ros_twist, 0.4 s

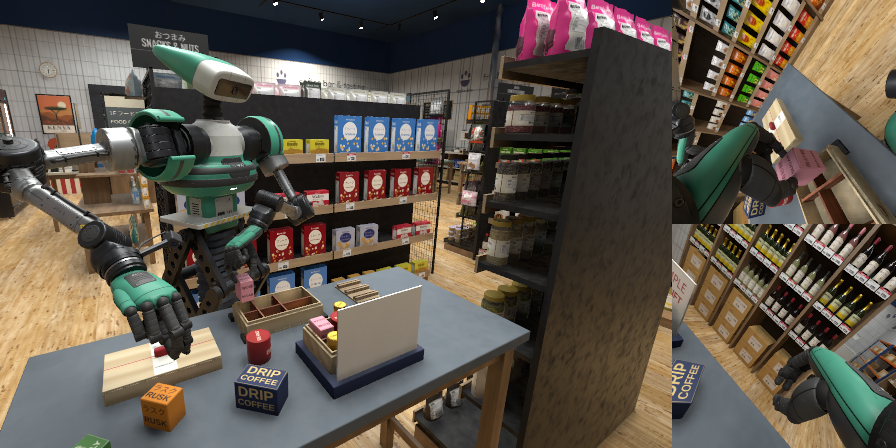R 456 -532 190, 36 -5 -93, 92 -17 36, 11, tips 15 34 124, 24 60 125, 7 60 125, -10 40 66, -21 39 60. L 272 -186 138, 30 -16 -94, 50 87 1, 18, tips 15 -24 124, 15 -69 125, 6 -45 62, -10 -43 56, -22 -42 51. Base. Camera 892 -828 518, -45 85 -26, 88 47 1

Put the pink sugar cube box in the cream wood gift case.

right_twist: {linear: {x: 0.000, y: 0.000, z: 0.000}, angular: {x: 0.00, y: 0.00, z: 0.00}}
right_gripper: {position: 0.011}
right_thumb: {thumb_x: 0.000, thumb_y: 0.000, thumb_z: 0.000}
right_index: {index_x: 0.000, index_y: 0.000, index_z: 0.000}
right_middle: {middle_x: 0.000, middle_y: 0.000, middle_z: 0.000}
right_ring: {ring_x: 0.000, ring_y: 0.000, ring_z: 0.000}
right_little: {little_x: 0.000, little_y: 0.000, little_z: 0.000}
left_twist: {linear: {x: -0.002, y: 0.010, z: -0.100}, angular: {x: -0.08, y: 0.02, z: 0.00}}
left_gripper: {position: 0.003}
left_thumb: {thumb_x: 0.000, thumb_y: 0.000, thumb_z: 0.000}
left_index: {index_x: 0.000, index_y: 0.000, index_z: 0.000}
left_middle: {middle_x: 0.000, middle_y: 0.000, middle_z: 0.000}
left_ring: {ring_x: 0.000, ring_y: 0.000, ring_z: 0.000}
left_little: {little_x: 0.000, little_y: 0.000, little_z: 0.000}
cmd_vel: {linear: {x: 0.000, y: 0.000}, angular: {z: 0.000}}
